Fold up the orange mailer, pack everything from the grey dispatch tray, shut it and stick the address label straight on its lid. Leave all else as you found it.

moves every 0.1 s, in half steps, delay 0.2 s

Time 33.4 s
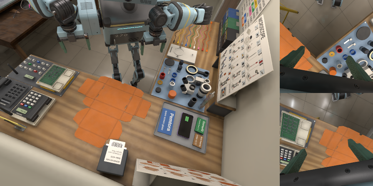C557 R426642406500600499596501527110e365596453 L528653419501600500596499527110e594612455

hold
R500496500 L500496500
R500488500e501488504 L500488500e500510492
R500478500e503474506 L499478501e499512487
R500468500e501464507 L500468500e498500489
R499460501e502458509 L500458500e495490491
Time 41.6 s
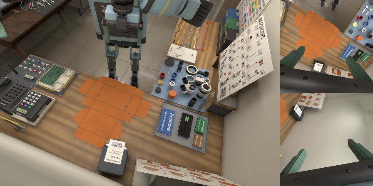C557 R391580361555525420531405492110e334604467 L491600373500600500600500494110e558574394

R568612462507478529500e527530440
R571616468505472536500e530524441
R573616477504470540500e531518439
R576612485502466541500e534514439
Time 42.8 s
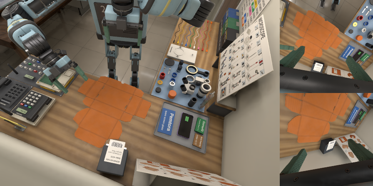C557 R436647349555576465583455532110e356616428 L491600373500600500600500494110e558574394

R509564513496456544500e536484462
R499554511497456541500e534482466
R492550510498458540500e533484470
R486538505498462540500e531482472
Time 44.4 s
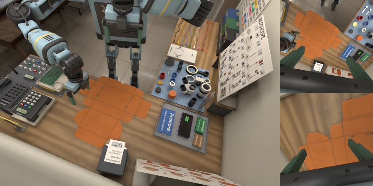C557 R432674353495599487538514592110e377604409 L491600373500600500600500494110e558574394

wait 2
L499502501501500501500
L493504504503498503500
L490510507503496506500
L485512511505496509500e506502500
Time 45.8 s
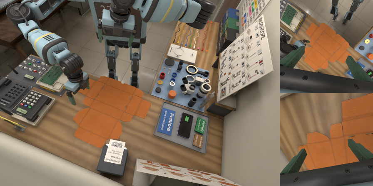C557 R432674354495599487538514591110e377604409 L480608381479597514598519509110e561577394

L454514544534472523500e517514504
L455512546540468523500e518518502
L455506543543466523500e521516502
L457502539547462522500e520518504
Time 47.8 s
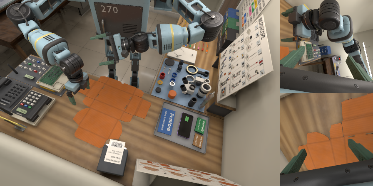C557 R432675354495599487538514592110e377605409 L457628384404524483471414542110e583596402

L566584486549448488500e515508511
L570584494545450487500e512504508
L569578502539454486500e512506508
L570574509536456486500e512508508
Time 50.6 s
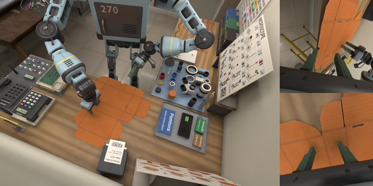C557 R446701348500600500539500592059e401620405 L496690402445560441476422443044e594625419

R500514500
L500500500
hold
hold
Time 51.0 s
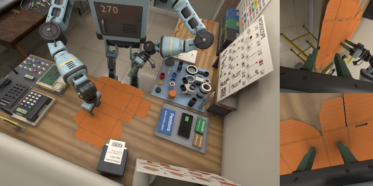C557 R446703347500600500539500592059e403622405 L496690402445559441476421443044e594626420

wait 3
L502498496
hold
L500500497
hold
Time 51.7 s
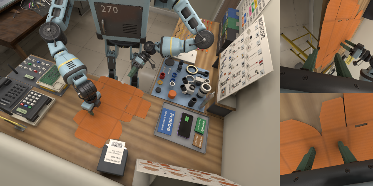C557 R446703347500600500539500592059e403622405 L496690402445559441476421443044e594626420

hold
L500532500488500505500
L501562501481500509500e490554528
L499564499487500506500e484546518
L494548484494500503500e480528502
L485528465e476510489
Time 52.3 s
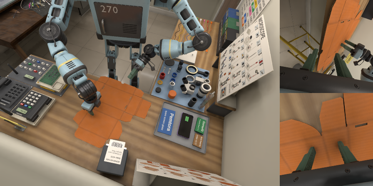C557 R446703347500600500539500592059e403622405 L496697402443553437478417449044e594632423

L481512455e477500480
L481502455e481496479
L486500467501500499490e487496482
L494480481e498488489
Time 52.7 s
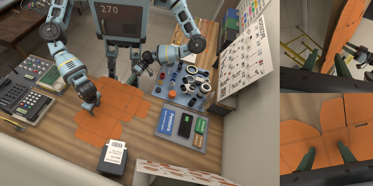C557 R446703347500600500539500592059e403622405 L493704396442551436479415452044e589635421

L499466493500500500484e506480492
L496474490
L491490478500500500486
L490504477
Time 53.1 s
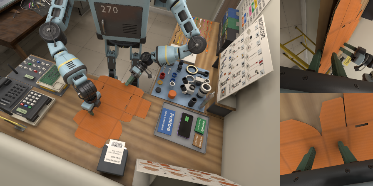C557 R446703347500600500539500592059e403622405 L492700391443551436479415451024e588632418

L492510483
L492508488500500500494
L495504491500500500494
R501508504 L497504497
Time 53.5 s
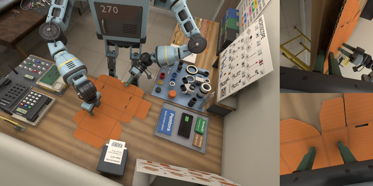C557 R446703347500600500539500592059e403622405 L490700388443551436479415451012e587632417

hold
hold
hold
hold
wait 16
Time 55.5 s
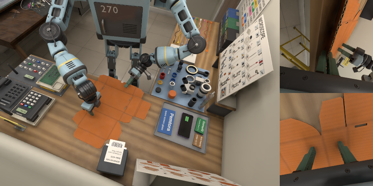C557 R446703347500600500539500592059e403622405 L490700387443551436479415452004e586632417

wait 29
L496478496509500498500
L495454491516500494500
L491436481526500490500e493420450
L487428474532500487500e482396438
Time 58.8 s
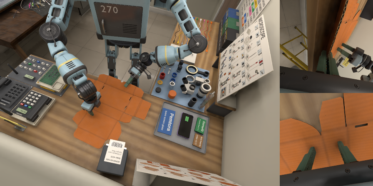C557 R446703347500600500539500592059e403622405 L490697387443554438478417449003e587630416

L486438470529500487500
L484454471525500488500
L486460472523500490500
L484462471523500490500
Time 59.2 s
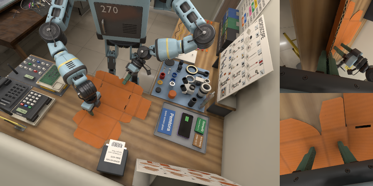C557 R446703347500600500539500592059e403622405 L488683382449571451471432433003e584611405

L483468467523500490500
L482472465526500490500
L482472462526500490500
L484474461525500488500e448438487
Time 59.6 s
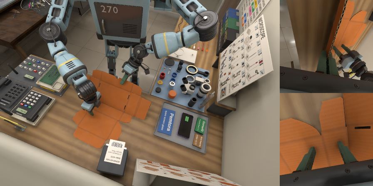C557 R446703347500600500539500592059e403622405 L485675376455582465466448422003e577593399

L482478459525500488500e458470489
L482484459525498488500e467496490
L482488462525498488500e471520489
L482490462525500488500e471534489
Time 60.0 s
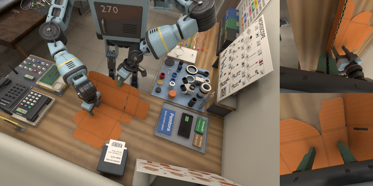C557 R446703347500600500539500592059e403622405 L482669368462591482463467413003e566579395

L483492464526500490500
R500498506499500499514 L483496469523500493500
R489464512498500491500e443476500 L488500481513500496500
R478424517494500484530e406458507
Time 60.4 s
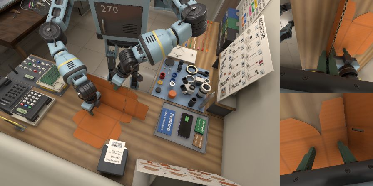C557 R446703347500600500539500592059e403622405 L479666361470596500461488409003e559584393

R459402523490500474500e373456529 L504500507500500500500
R443404533486500464518e354466556 L510500520501500499500
R427416523481500455500 L515512535507498496500
R422428506476498449505 L519522548512498495500
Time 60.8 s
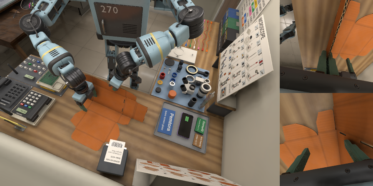C557 R440687351515599493539501592099e385615408 L479666361471596504460492409003e557586392

R425446492474498453500 L525542558513500494500e515512502
R439462483475498461500 L528556561513500494500e514518501
R461480484483498475500 L527570557517500492500e504534499
R483494491493500490500 L520582546522500491500e490550498
